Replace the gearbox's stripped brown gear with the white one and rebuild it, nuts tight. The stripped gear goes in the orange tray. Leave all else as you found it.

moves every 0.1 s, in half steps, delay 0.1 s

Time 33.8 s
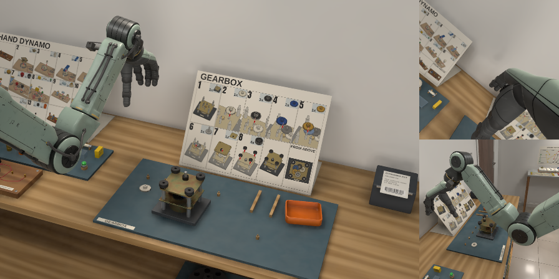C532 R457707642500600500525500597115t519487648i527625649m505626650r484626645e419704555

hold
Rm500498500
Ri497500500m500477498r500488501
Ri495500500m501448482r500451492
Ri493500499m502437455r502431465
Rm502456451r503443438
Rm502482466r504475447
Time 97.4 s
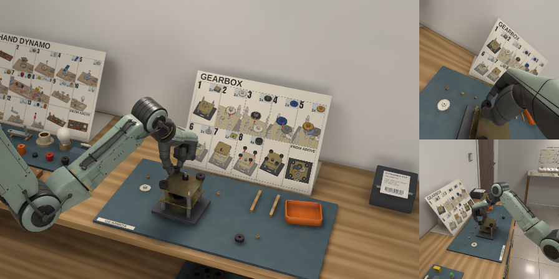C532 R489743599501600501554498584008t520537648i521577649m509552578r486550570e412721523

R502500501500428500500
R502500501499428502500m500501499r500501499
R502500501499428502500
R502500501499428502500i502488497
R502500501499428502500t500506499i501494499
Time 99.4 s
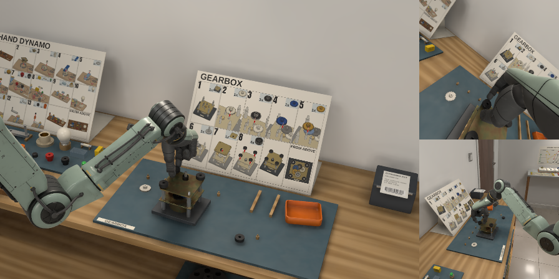C532 R489743599500600502537499593017t519531649i520581650m508553586r486548579e418718523

R497500501499570497500m500500502
R499500502499568497500m500500502
R499500502498568499500
R500502500498570499500m500499501
R500502500498572499500
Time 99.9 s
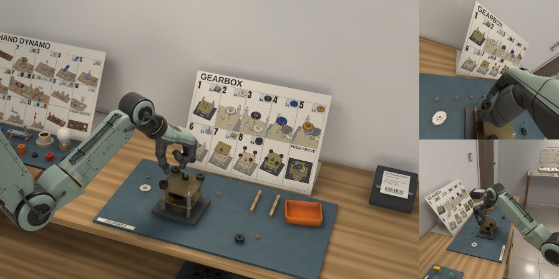C532 R489742599501600501587498550017t519531649i520581650m508553589r486548579e408721524

R499500502498572499500
R498500503497572501500
R499500502497572501500t500504500i500498500
R499500502497572501500t500505500i500496500
R499502502497572501500t500505500
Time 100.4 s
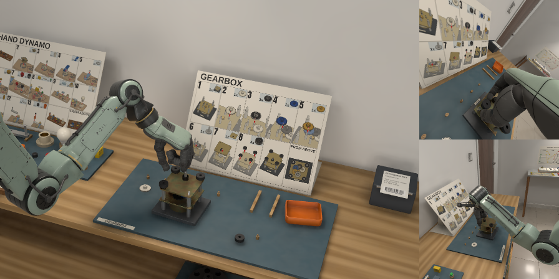C532 R489743599502600500598498483014t519533649i521580650m508552589r486548579e409718534

R499502502497572501500t500503500i500496500
R499500502497544501500t500502499i500498499
R499498502499486502500t501508498i501493498m500500497r500501498
R498500499499442502500t502513496i502487496m500500496r500500496
R498500496500428500500t501513496i502486496
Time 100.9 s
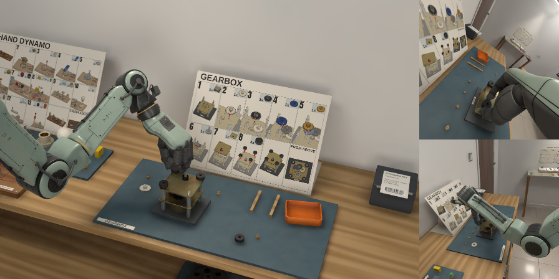C532 R489743599501600499591498458008t520537648i520578650m508552587r486549578e413713543

R499498497500428500500i502486496m500500496r500500497
R501500498500428500500m500500496r500500497
R501500498502426501500m500500496r500500497
R499498497502426501500m500500496r500501497
R499498497501428498500m500500496r500501497
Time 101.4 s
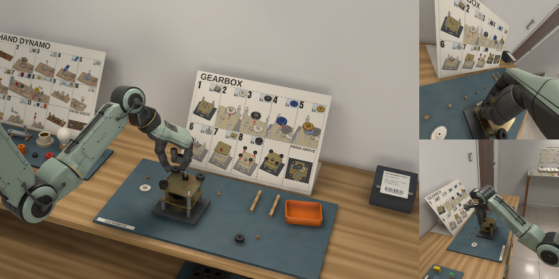C532 R489743599501600500597499526008t520538648i521578649m508552581r486548573e408720529

R500500500502430501500
R500500500502430501500m500501497r500501497
R501498498502430501500
R501498498502430501500
R500500500500428500500m500501499r500502499
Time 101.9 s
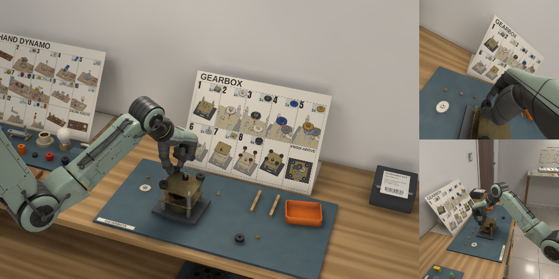C532 R489743599501600501559498581008t520538648i521578649m508553576r486550568e411721523

R500498500500428500500
R500498500501428503500
R502500501501428503500
R502500501499428502500
R500498500500430500500t501509498i501492498
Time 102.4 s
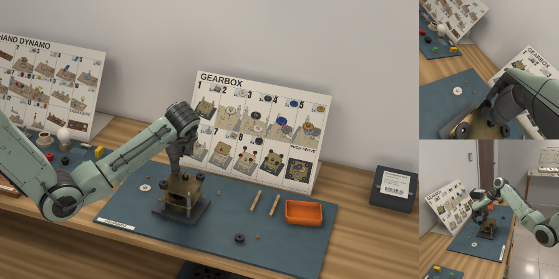C532 R489743599500600502493498600009t519538648i521577649m508554575r486552567e425715525

R500498500500430500500t500502500i500498500
R500498500499446502500t500500499i500501500
R500498500499502502500t500500499i500501500
R500496500500552500500t500500499i500501500
R497498498501570498500t500499500i500501500
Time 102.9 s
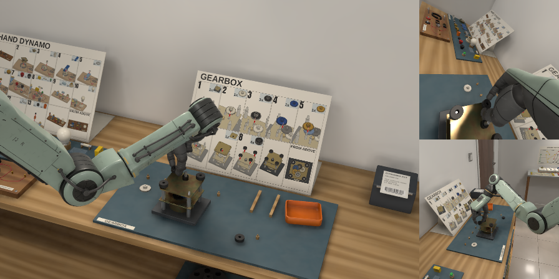C532 R490743599499600501463498593012t519536648i521579650m508554575r486552567e436707531

R497500498501572498500
R497502501500574500500
R499502502500574500500
R500502500501574498500t500499501m500499502r500499502
R498500499499572497500t500498501m500499506r500498505
